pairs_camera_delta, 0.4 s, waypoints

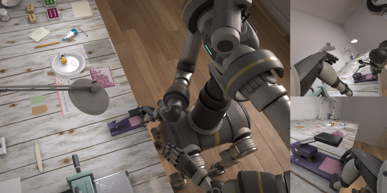R -28 110 1340, -55 62 56, -39 -78 49, 24, tips 14 14 91, 13 65 91, 5 36 57, -9 35 51, -18 34 46. L 108 214 1050, -50 -14 86, 55 71 43, 81, tips 13 10 103, 18 -89 104, 3 -89 105, -11 -90 102, -24 -88 86. Camera 1944, 7 -56 -83

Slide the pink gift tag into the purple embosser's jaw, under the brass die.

R: position x=+0 y=+0 z=+1 grip=+5 thumb thumb_x=-1 thumb_y=-4 thumb_z=+1 index index_x=-1 index_y=+5 index_z=+1 middle middle_x=+0 middle_y=+0 middle_z=+0 ring ring_x=+0 ring_y=+0 ring_z=+0 little little_x=+0 little_y=+0 little_z=+0 | L: position x=+0 y=+0 z=+0
